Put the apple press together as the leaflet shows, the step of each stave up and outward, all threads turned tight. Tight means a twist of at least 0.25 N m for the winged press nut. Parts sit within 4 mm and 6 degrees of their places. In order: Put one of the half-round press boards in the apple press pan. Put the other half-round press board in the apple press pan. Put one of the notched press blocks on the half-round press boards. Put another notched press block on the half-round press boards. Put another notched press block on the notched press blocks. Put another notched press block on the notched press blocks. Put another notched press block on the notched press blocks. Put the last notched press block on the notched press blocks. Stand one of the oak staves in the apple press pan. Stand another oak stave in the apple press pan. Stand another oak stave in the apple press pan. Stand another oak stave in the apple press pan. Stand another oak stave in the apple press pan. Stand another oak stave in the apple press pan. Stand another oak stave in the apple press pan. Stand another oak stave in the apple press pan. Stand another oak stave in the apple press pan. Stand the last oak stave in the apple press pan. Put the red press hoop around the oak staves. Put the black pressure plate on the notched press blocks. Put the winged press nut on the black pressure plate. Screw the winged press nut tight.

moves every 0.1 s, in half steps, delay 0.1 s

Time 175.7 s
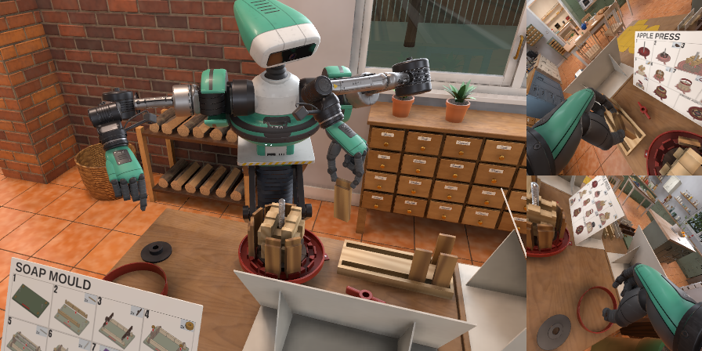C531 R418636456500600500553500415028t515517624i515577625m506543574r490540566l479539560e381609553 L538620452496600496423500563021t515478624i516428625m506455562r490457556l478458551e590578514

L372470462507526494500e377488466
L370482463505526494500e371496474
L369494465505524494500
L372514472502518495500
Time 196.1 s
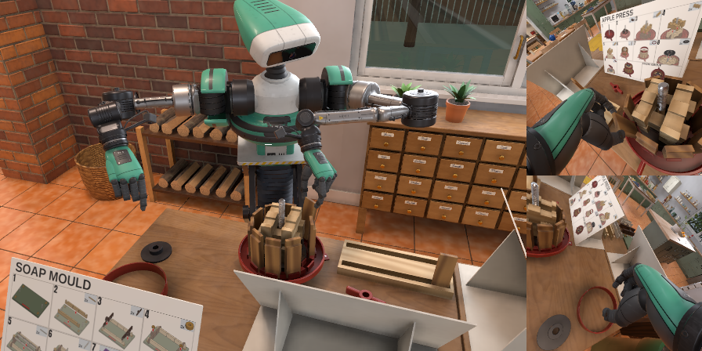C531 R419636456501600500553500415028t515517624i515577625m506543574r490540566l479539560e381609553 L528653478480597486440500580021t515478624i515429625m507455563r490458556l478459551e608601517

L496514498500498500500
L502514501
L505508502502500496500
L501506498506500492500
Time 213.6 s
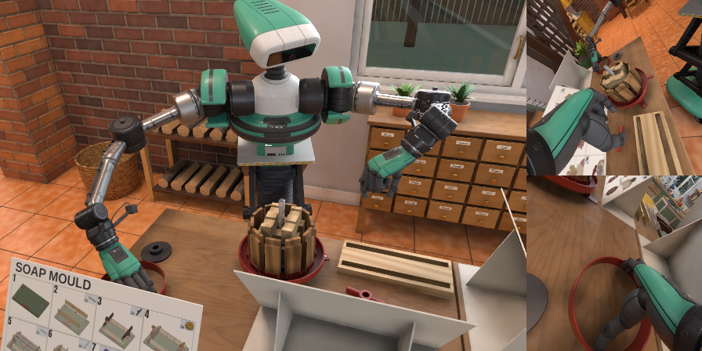C531 R410690440498600502577503437096t514473613i521628608m504627610r488628607l469625583e391624533 L568636460500600500600500503028t515483624i515424625m507457574r490459566l478461560e623606533

R521414507t505472473i501507496m500514492r497512491
R541404512t505471471i501507495m500514491r496513490e485464513
R557406515500498500500t505471470m499515491
R572414520t505471469r496514489
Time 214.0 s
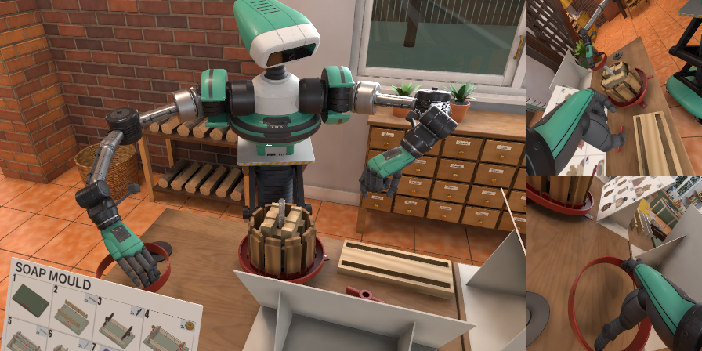C531 R417674442498600502578503437096t514473613i521628608m504627610r489627607l469625583e388618536 L568636460500600500600500503028t515483624i515424625m507457574r490459566l478461560e623606533

R579422520500496500500t506471469i501508494m499516490
R584430523500496500500r495515488
R589432523501494498500t508471468i501508493m499517489r495515487
R590432524501494498500t508470468i501509493r495516487
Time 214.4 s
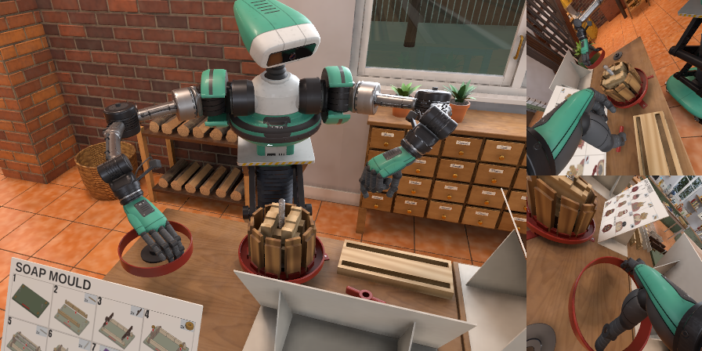C531 R434660446498600502579503439096t513473613i520628608m504628610r488628607l469625583e388614537 L568636460500600500600500503028t515483624i515424625m507457574r490459566l478461560e623606533

R590432525500494500500t509470468m499517488r495516486e507478484
R590434525500494500500i502509493m500518488
R588434525t509470467i502509493r495517486
R590434525499494497500t510470467i502509493r495517485
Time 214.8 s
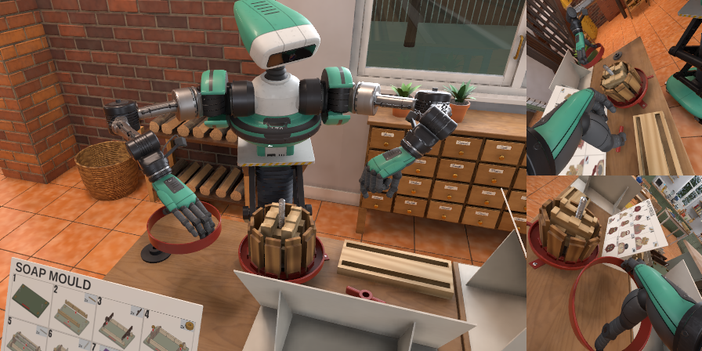C531 R455645452497600502581503442096t514474613i521629607m504628609r488628606l469625583e390611532 L568636460500600500600500503028t515483624i515424625m507457574r490459566l478461560e623606532

R591440528500494500500m499518488r494518485
R595446528500494500500t511469466i502509493m499519487
R598452527500496500500t511469466i502509493r494518484
R602466527t511469466r494518484e536478459
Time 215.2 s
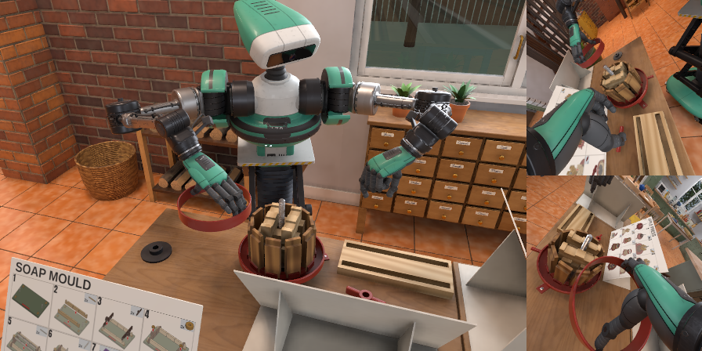C531 R472636456497600502583503445096t514474614i521630607m504629609r488629606l469625583e395607525 L568636460500600500600500503028t515483624i515424625m507457574r490459566l478461560e623606532

R606484528500498500500t511469465m500518486e538480460
R604506528i503509493r494518483
R600528526t511468465m500518486r494519483
R590544524
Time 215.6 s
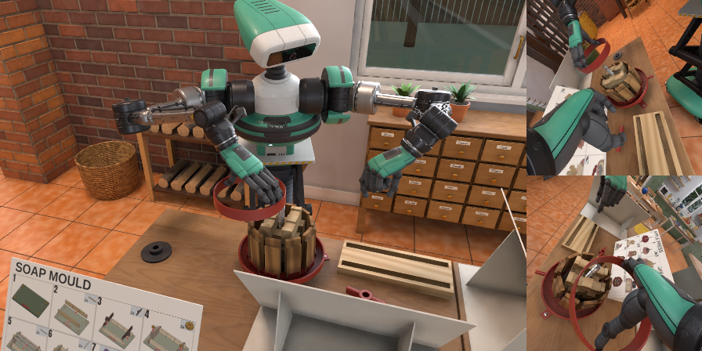C531 R493637462497600502584504446096t514475614i521630606m504630609r488630605l469625583e404605516 L568636460500600500600500503028t515483624i515424625m507457574r490459566l478461560e623606533

R576556521m499518487r493518483 L500498500
R556554517t511468465
R536544512i503508494r492518483
R520530509499500497500r492519482e510506493
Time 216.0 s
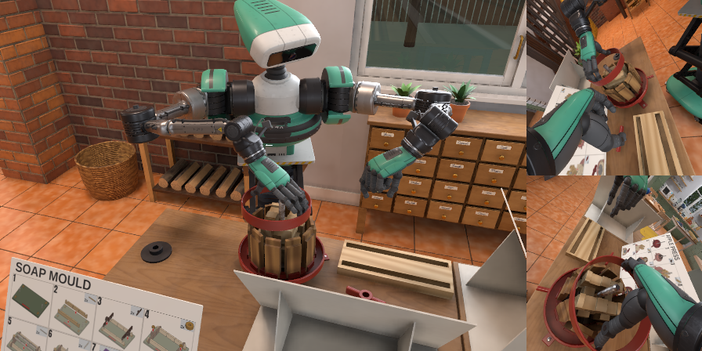C531 R506648465497600502584504446096t515476615i521631606m504631608r488630605l469625583e410609511 L568636460500600500600500503028t515483624i515424625m507457574r490459566l478461560e623606533

R513520506t510467465i503507495
R507514503
R505510504
R503506503m499517487r491519482
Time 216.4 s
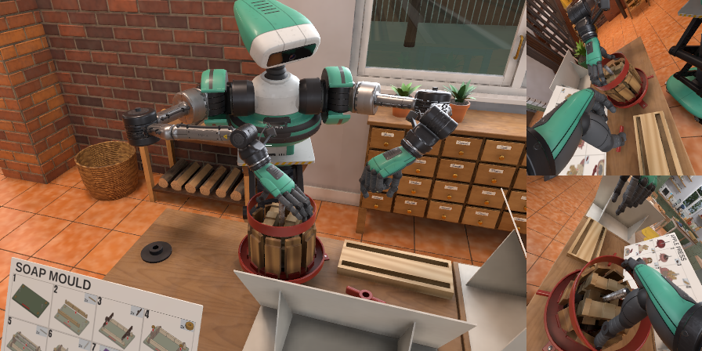C531 R508652466498600502584503446096t515476615i521631606m504631608r488630605l469625583e411610510 L568636460500600500600500503028t515483624i515424625m507457574r490459566l478461560e623606533

Ri503506495
Rt510467465
hold
hold
R499502502499500502500i503505496m499516487r490519481
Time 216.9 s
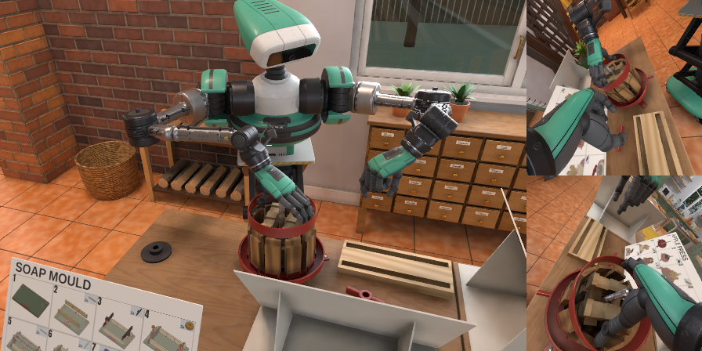C531 R508653466498600502584503446096t515476615i521631606m504631608r488630605l469625583e411610510 L568636460500600500600500503028t515483624i515424625m507457574r490459566l478461560e623606533

R499510502501500503500
R499514502
R500512500m499516488
R499510502i503505497
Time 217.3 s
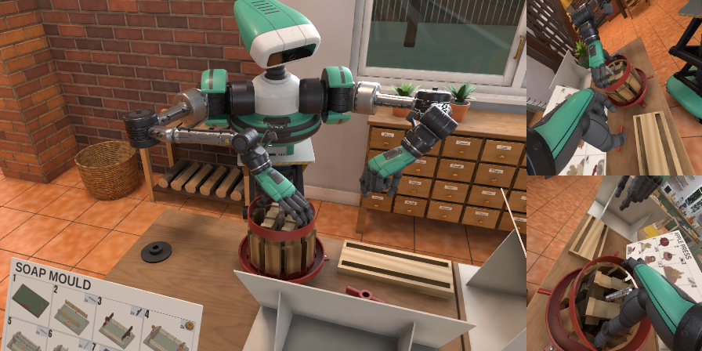C531 R508656466497600503584504446096t515476615i521631606m503631608r487630605l469625583e411611510 L568636460500600500600500503028t515483624i515424625m507457574r490459566l478461560e623606533

R501510503r491520481
R499512502m500516489
R500512500i503504497r491520480
R500508500
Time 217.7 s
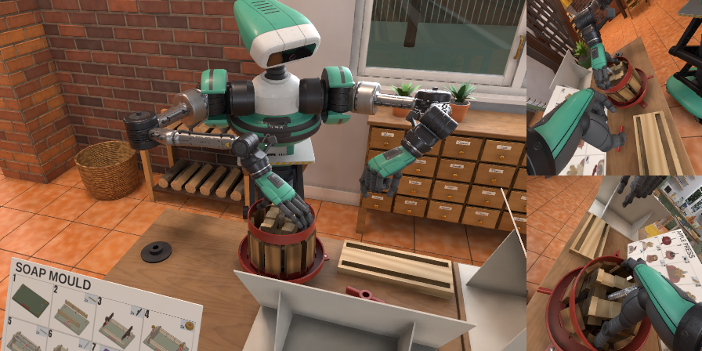C531 R508659466497600503584504446096t515476615i521631607m503631608r487630605l469625583e411612510 L568636460500600500600500503028t515483624i515424625m507457574r490459566l478461560e623606533

Rm501516489
Rt510467465
hold
Rt506478484i501498502m501506498r496509493l501498503
R503498499t502490496i500494505m501497504r499499502l501496505
